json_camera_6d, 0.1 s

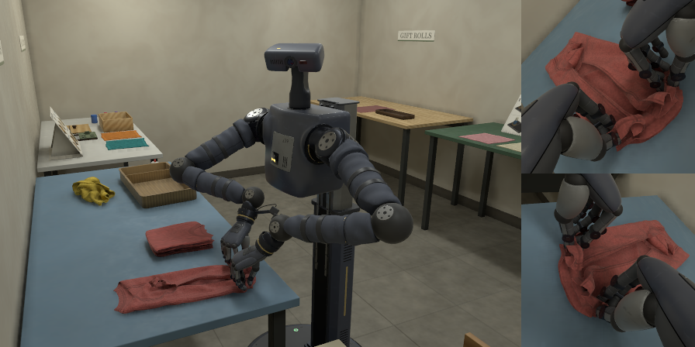R -65 292 1447, 7 97 21, -64 21 -74, 1, tips 16 39 125, 23 53 126, 4 57 125, -12 49 122, -28 50 109. L -44 319 1346, 0 92 39, 100 3 -7, 1, tips 16 -37 125, 21 -53 126, 4 -53 126, -13 -47 122, -28 -49 109. Base. Camera 724, -1 -96 -30
{"right": {"position": [-0.065, 0.292, 1.447], "rotation": [0.767, 0.083, -0.636, -0.638, 0.210, -0.741], "gripper": 0.001, "thumb": [0.016, 0.039, 0.125], "index": [0.023, 0.053, 0.126], "middle": [0.004, 0.057, 0.125], "ring": [-0.012, 0.049, 0.122], "little": [-0.028, 0.050, 0.109]}, "left": {"position": [-0.044, 0.319, 1.346], "rotation": [0.080, -0.389, 0.918, 0.997, 0.032, -0.073], "gripper": 0.001, "thumb": [0.016, -0.037, 0.125], "index": [0.021, -0.053, 0.126], "middle": [0.004, -0.053, 0.126], "ring": [-0.013, -0.047, 0.122], "little": [-0.028, -0.049, 0.109]}, "base": [0.000, 0.000, 0.000]}

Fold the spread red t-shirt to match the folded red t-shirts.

{"right": {"position": [-0.064, 0.294, 1.449], "rotation": [0.766, 0.084, -0.637, -0.638, 0.216, -0.739], "gripper": 0.000, "thumb": [0.020, 0.079, 0.102], "index": [0.019, 0.030, 0.114], "middle": [0.005, 0.046, 0.120], "ring": [-0.012, 0.049, 0.122], "little": [-0.028, 0.050, 0.109]}, "left": {"position": [-0.044, 0.319, 1.346], "rotation": [0.080, -0.389, 0.918, 0.997, 0.032, -0.074], "gripper": 0.000, "thumb": [0.020, -0.076, 0.103], "index": [0.019, -0.028, 0.115], "middle": [0.005, -0.041, 0.119], "ring": [-0.013, -0.047, 0.122], "little": [-0.028, -0.050, 0.109]}, "base": [0.000, 0.000, 0.000]}
